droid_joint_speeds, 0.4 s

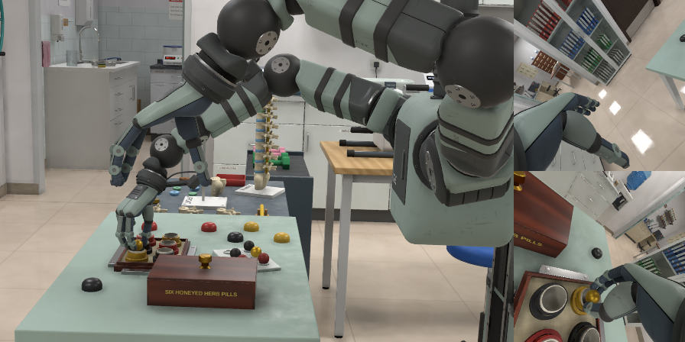R joints 114 27 25 72 -1 -30 -71, 617 -203 50, -1 0 -100, 60 80 -1, 20, tips 12 20 105, 20 53 106, 6 54 105, -8 35 48. L joints 167 61 41 103 74 -15 -54, 468 377 309, 0 0 -100, -100 0 0, 81, tips 13 10 103, 18 -89 104, 3 -89 105, -11 -90 102. Torso joints 676. Base. Camera 329 1215 482, 3 -98 -19, -100 -4 3

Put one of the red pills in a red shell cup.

[0.12, 0.02, -0.02, 0.10, 0.03, -0.01, 0.02, 0.47, 0.000, -0.021, 0.000, 0.000, 0.029, 0.000, 0.000, 0.027, 0.000, 0.000, -0.004, 0.017, 0.00, 0.00, 0.00, 0.00, 0.00, 0.00, 0.00, 0.00, 0.000, 0.000, 0.000, 0.000, 0.000, 0.000, 0.000, 0.000, 0.000, 0.000, 0.000, 0.000, 0.000, 0.000, 0.000, 0.000]
